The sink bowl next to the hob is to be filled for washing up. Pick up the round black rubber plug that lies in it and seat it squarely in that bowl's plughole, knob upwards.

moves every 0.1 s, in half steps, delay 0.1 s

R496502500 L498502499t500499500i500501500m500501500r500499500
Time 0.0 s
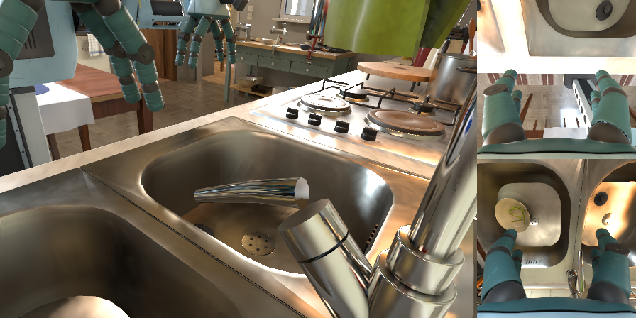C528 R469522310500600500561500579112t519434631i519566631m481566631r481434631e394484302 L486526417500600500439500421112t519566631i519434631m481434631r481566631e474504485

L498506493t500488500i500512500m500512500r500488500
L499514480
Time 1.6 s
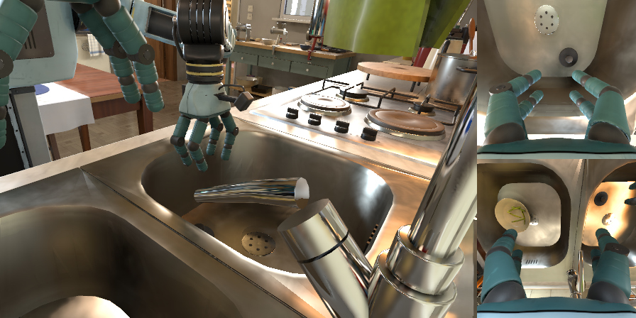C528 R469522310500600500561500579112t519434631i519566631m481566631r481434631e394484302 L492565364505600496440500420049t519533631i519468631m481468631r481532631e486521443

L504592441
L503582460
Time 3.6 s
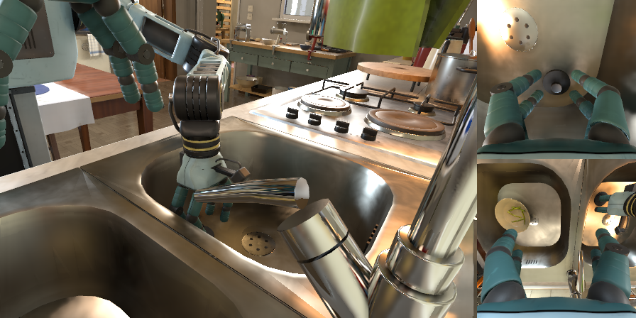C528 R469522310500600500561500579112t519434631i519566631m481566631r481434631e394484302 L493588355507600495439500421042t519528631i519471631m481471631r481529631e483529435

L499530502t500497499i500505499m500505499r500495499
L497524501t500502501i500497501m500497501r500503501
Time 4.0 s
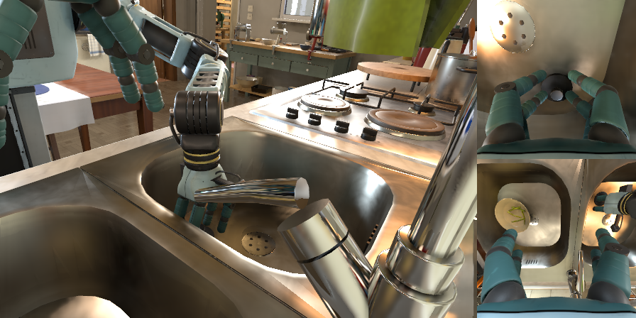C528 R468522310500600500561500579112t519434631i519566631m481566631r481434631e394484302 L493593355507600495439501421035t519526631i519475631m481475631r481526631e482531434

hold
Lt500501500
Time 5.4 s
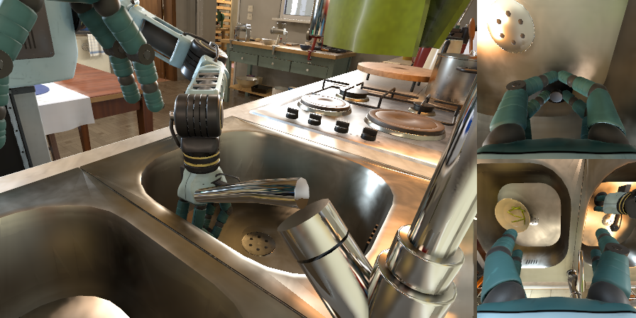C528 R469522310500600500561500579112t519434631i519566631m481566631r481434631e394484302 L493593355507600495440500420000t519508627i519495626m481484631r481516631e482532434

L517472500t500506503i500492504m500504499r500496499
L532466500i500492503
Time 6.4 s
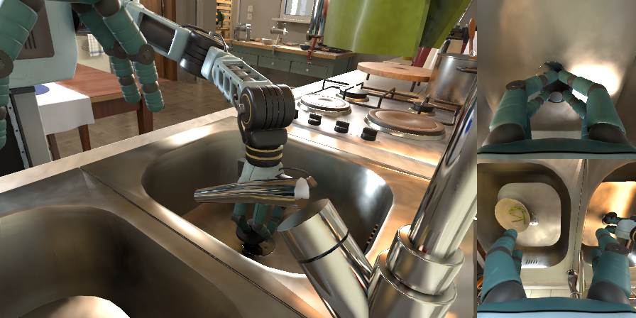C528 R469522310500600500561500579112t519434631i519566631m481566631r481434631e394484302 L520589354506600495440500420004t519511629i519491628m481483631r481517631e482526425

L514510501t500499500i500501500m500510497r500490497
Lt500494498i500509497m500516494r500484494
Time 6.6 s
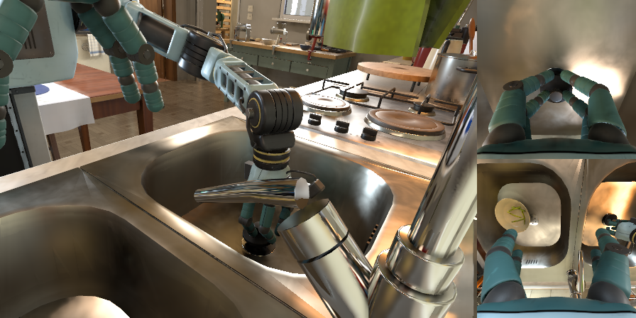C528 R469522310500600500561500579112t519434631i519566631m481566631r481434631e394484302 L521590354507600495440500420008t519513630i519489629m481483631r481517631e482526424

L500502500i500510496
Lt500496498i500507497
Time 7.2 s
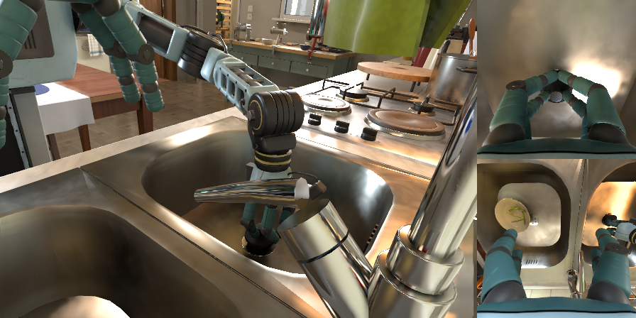C528 R469522310500600500561500579112t519434631i519566631m481566631r481434631e394484302 L522590354507600495440500420004t519512629i519492628m481483631r481517631e482526424

L496520500t500498499i500502499m500512496r500488496
L498520499497500501500t500493497i500509496m500516493r500484493
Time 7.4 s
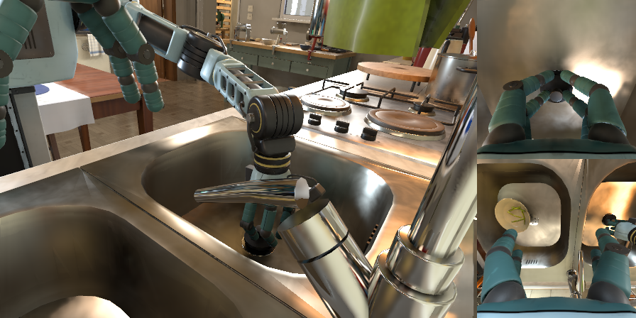C528 R469522310500600500561500579112t519434631i519566631m481566631r481434631e394484302 L522592354507600495440500420008t519513629i519489629m481483631r481517631e482527424

L497514501t500494498m500516494
L497510501
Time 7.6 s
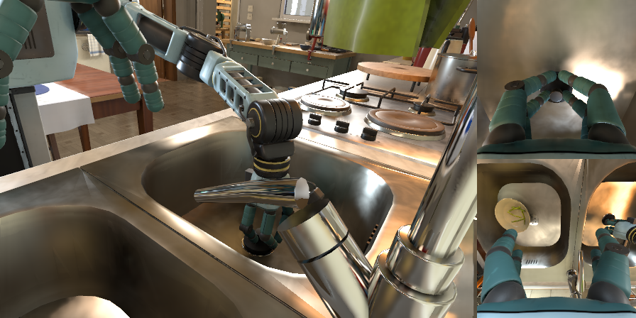C528 R469522310500600500561500579112t519434631i519566631m481566631r481434631e394484302 L521594354507600494440499420000t519508628i519495626m481484631r481516631e481528424

Lt500500501i500501500m500513495r500487495
Lt500506502i500492503m500503499r500497499
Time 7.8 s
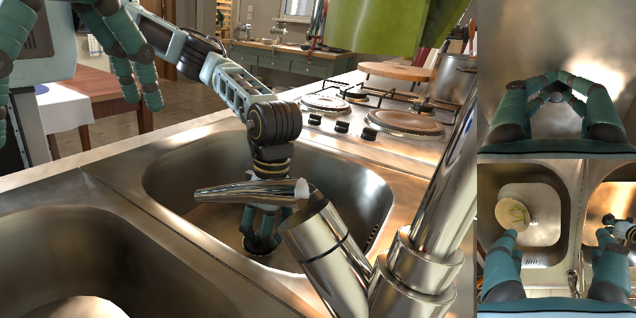C528 R468522310500600500561500579112t519434631i519566631m481566631r481434631e394484302 L521594354507600494440499420000t519508628i519495626m481484631r481516631e481528424

Lt500506502
Lt500502500i500497501m500508497r500492497
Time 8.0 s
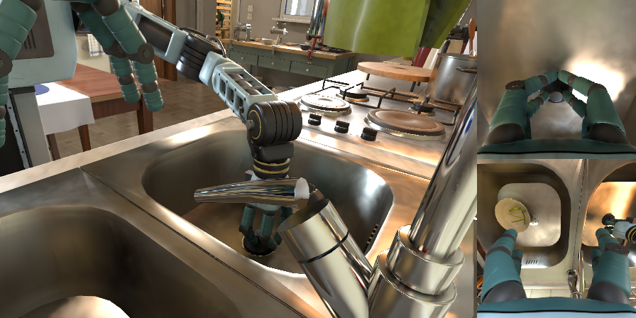C528 R468522310500600500561500579112t519434631i519566631m481566631r481434631e394484302 L521594354507600494440499420006t519512629i519490628m481483631r481517631e481528424

Lt500495498i500507497m500514494r500485494
Lt500493497i500510496m500516494r500484494
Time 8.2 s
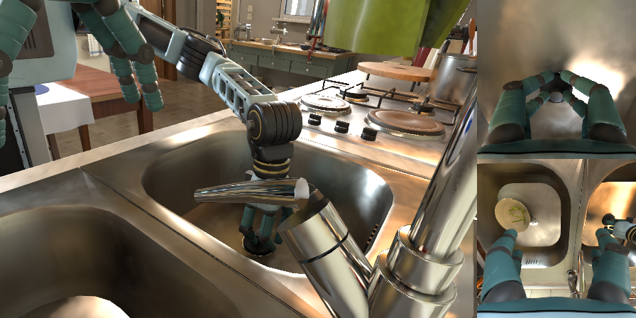C528 R468522310500600500561500579112t519434631i519566631m481566631r481434631e394484302 L521594354507600494440499420005t519511629i519491628m481484630r481516630e481528424

Lt500498500i500505499m500512496r500488496
L499502502503502499500t500517504i500483505m500494501r500506501
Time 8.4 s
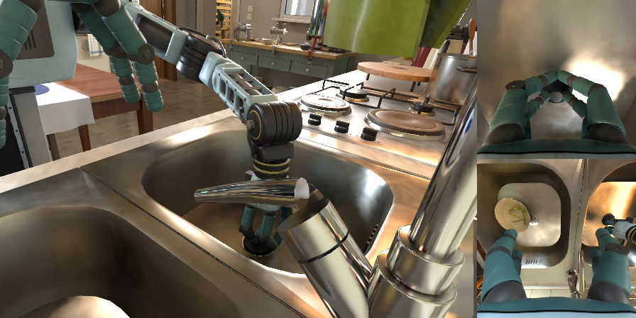C528 R468522310500600500561500579112t519434631i519566631m481566631r481434631e394484302 L521594354507600494440499420000t519509628i519495627m481484630r481516630e481528424

Lt500534504i500460506m500471502r500529502
L498500499t500541502i500453503m500462501r500538501
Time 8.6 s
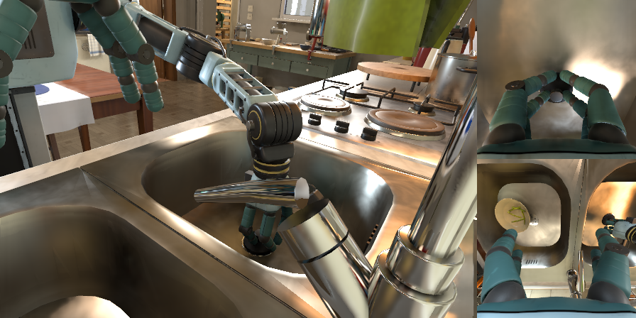C528 R468522310500600500561500579112t519434631i519566631m481566631r481434631e394484302 L522594354507600495439500421027t519524632i519481631m481477631r481521631e481528423

L496496499t500530500r500537499
L496488499r500525497
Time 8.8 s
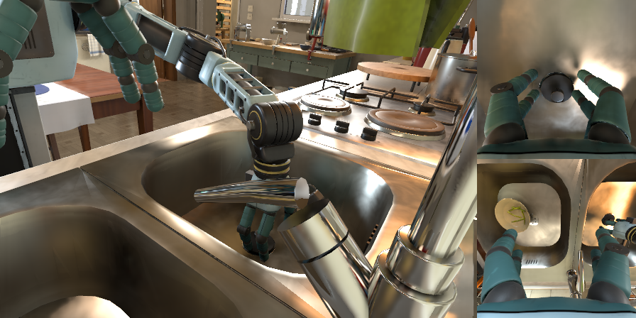C528 R469522310500600500561500579112t519434631i519566631m481566631r481434631e394484302 L521594354507600495439500421080t519549632i519453632m481453632r481547633e481528423

L497474501t500506499r500509498
L497458503t500502499r500501499
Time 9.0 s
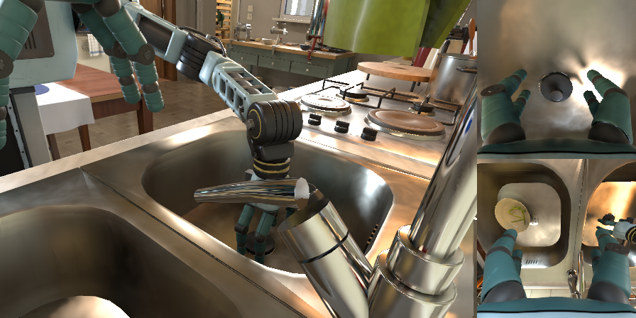C528 R469522310500600500561500579112t519434631i519566631m481566631r481434631e394484302 L521593353507600495439500421090t519553632i519447631m481447632r481556631e481527423

L496440505
L492420505r500498501
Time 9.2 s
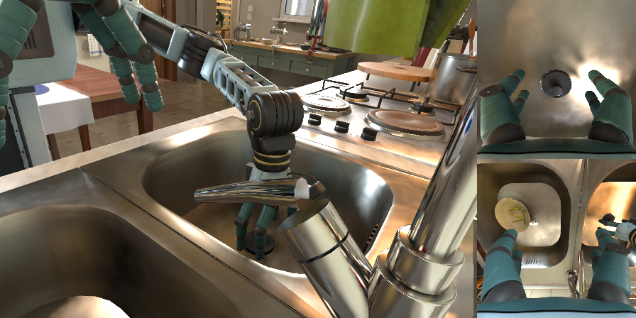C528 R469522310500600500561500579112t519434631i519566631m481566631r481434631e394484302 L521587354507600495439500421092t519555631i519446631m481446631r481555631e482525425

L487406510
L481398516
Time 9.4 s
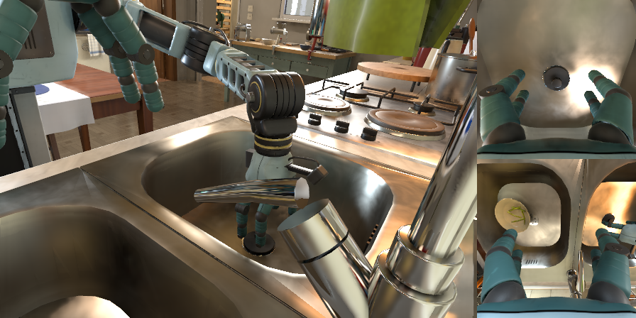C528 R469522310500600500561500579112t519434631i519566631m481566631r481434631e394484302 L520579354507600495439500421093t519555631i519446631m481446631r481555631e484522427

L474394522
L466394527
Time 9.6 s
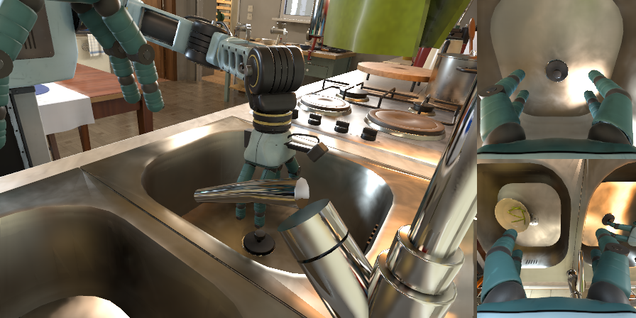C528 R469522310500600500561500579112t519434631i519566631m481566631r481434631e394484302 L519570356508600495439500421093t519555631i519446631m481446631r481554631e485519430

L462402530
L462414532
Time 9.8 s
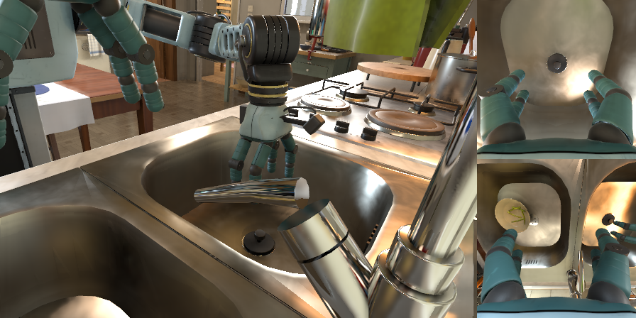C528 R469522310500600500561500579112t519434631i519566631m481566631r481434631e394484302 L516561359508600494439500421093t519555631i519446631m481446631r481554632e487516434

L465430529
L471446525
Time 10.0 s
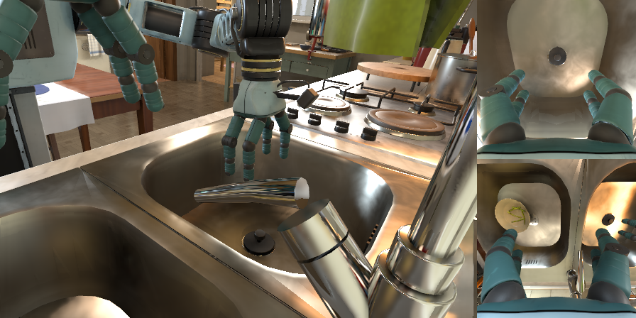C528 R468522310500600500561500579112t519434631i519566631m481566631r481434631e394484302 L512554361508600494439500421093t519555631i519446631m481446631r481554632e487514437

L480464518
L488480508
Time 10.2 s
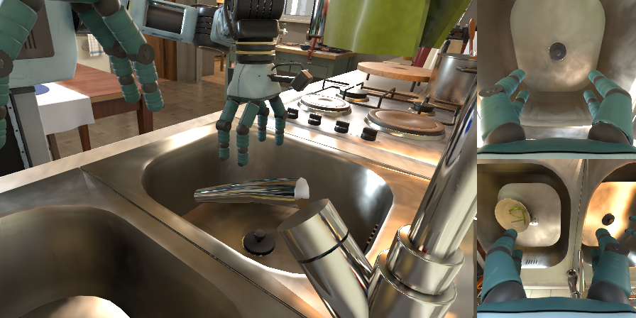C528 R469522310500600500561500579112t519434631i519566631m481566631r481434631e394484302 L511550363508600495439500421093t519555631i519446631m481446631r481554632e488513439

L494494504
hold
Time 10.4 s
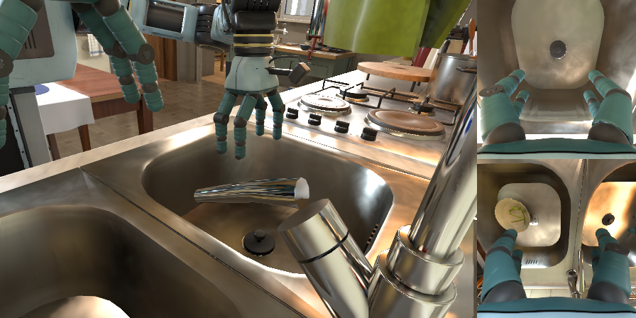C528 R469522310500600500561500579112t519434631i519566631m481566631r481434631e394484302 L510549363507600495439500421093t519555631i519446631m481446631r481554632e488512439

hold
hold
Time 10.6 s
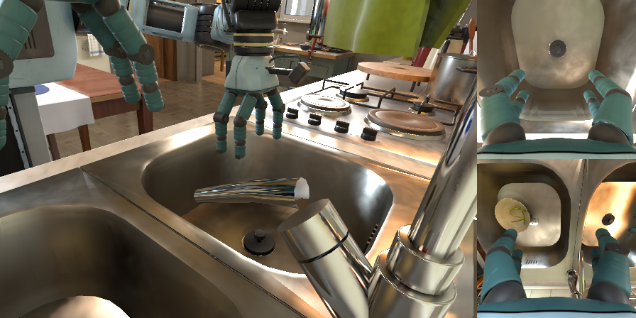C528 R469522310500600500561500579112t519434631i519566631m481566631r481434631e394484302 L510549364507600495439500421093t519555631i519446631m481446631r481554632e488512439

hold
hold
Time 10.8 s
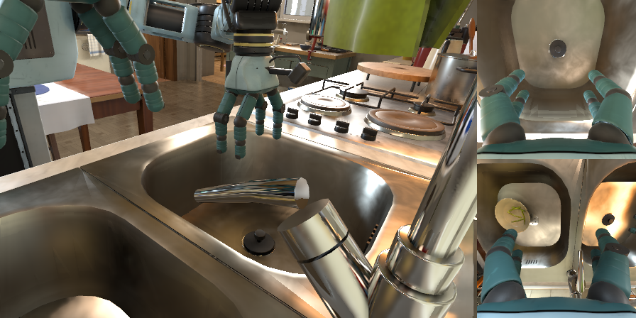C528 R469522310500600500561500579112t519434631i519566631m481566631r481434631e394484302 L510549364507600495439500421093t519555631i519446631m481446631r481554632e488512439

hold
hold
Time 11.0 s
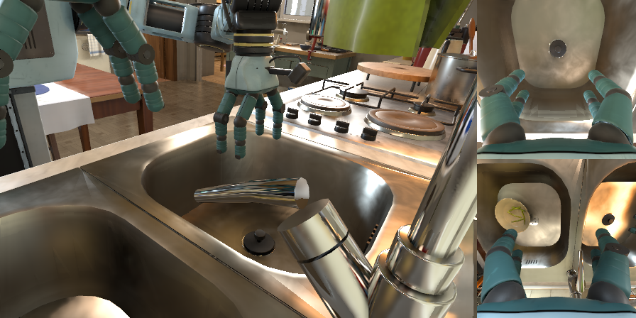C528 R469522310500600500561500579112t519434631i519566631m481566631r481434631e394484302 L510549364507600495439500421093t519555631i519446631m481446631r481554632e488512439

hold
hold
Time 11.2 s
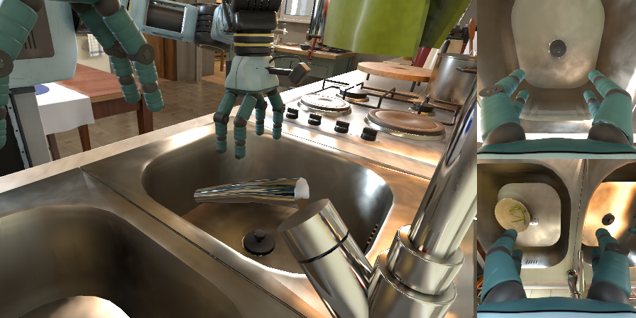C528 R469522310500600500561500579112t519434631i519566631m481566631r481434631e394484302 L510549364507600495439500421093t519555631i519446631m481446631r481554632e488512439

done
